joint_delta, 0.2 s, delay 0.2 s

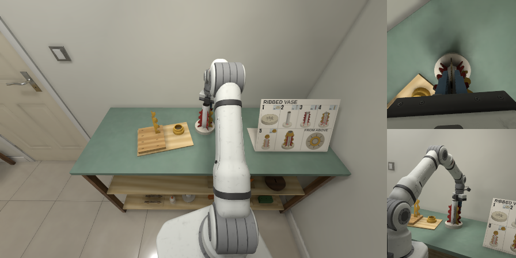R joints 18 47 73 0 59 -156, 688 -199 927, 1 0 -100, -67 -74 -1, 13. Torso joints 492. Camera 0 125 1525, 66 -22 -71, -31 -95 0

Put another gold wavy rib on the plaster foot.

R500487492500520500500
